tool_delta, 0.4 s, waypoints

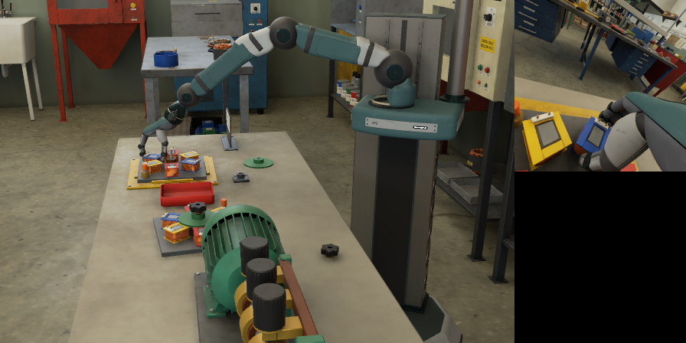R -339 638 1947, -6 98 -20, -92 2 38, 47, tips 15 15 124, 21 77 125, 4 77 126. Base. Camera 681, 0 33 94, 100 1 0

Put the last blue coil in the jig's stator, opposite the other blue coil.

R501500499499501500513t500493500i500507500m500507500 B500500501
